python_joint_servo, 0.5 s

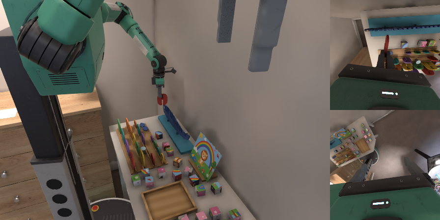R joints 141 -11 104 98 41 84 102, 420 -550 800, 0 0 -100, 0 -100 0, 110. L joints 63 75 -109 111 62 -52 49, 387 430 225, 0 -1 -100, 1 -100 1, 5. Torso joints 921. Base. Camera 292 -847 889, 8 85 -52, 99 -11 -2
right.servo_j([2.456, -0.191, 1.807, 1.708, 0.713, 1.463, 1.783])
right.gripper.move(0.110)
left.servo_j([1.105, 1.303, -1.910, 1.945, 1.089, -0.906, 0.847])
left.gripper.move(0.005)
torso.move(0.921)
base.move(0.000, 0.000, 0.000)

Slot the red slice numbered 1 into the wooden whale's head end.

left.servo_j([1.074, 1.308, -1.876, 1.795, 1.193, -0.852, 0.900])
left.gripper.move(0.000)
base.move(0.000, 0.000, -0.001)
